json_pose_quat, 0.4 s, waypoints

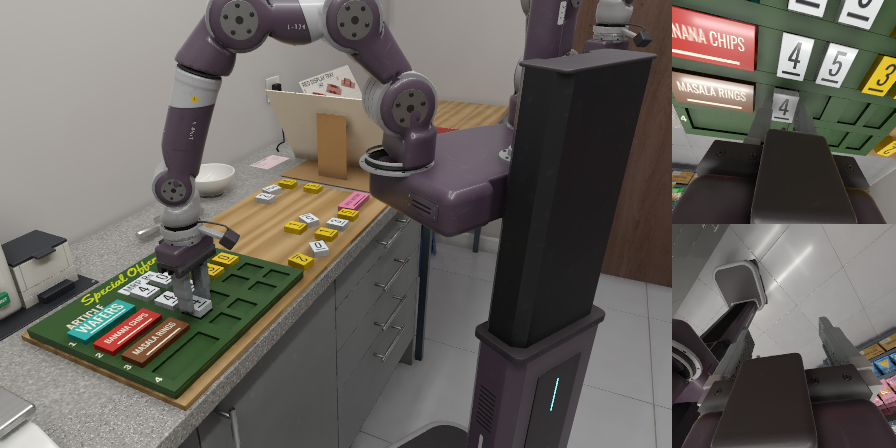R 95 -430 1223, 0 0 -100, 0 -100 0, 94. L 183 544 970, 0 0 -100, 52 -85 1, 33. Base. Camera -610 729 1493, 76 -47 -44, -53 -85 -2
{"right": {"position": [0.095, -0.430, 1.223], "rotation": [0.000, 1.000, -0.002, 0.002], "gripper": 0.094}, "left": {"position": [0.183, 0.544, 0.970], "rotation": [0.003, 0.963, 0.269, 0.001], "gripper": 0.033}, "base": [0.000, 0.000, 0.000]}

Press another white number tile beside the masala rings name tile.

{"right": {"position": [0.095, -0.431, 1.223]}, "left": {"position": [0.183, 0.543, 0.957], "rotation": [0.002, 0.963, 0.269, 0.001], "gripper": 0.001}}
